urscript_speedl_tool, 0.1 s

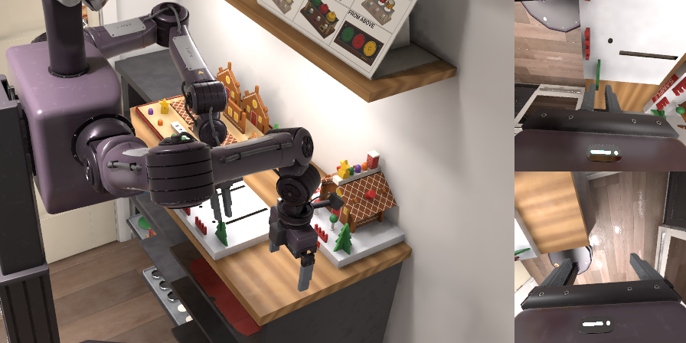R 121 978 1014, 0 100 0, 45 0 -89, 110. L -19 1066 1271, 18 94 -29, 84 0 54, 17. Base. Camera 1169, 3 59 80, 100 -6 0

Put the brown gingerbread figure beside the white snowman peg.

speedl(in_tool([0.000, 0.000, 0.000, 0.00, 0.00, 0.00]), a=5) # right
rq_move(0) # right
speedl(in_tool([0.139, 0.149, -0.089, 0.00, 0.00, 0.00]), a=5) # left
rq_move(208) # left
set_base([0.000, 0.000, 0.00])
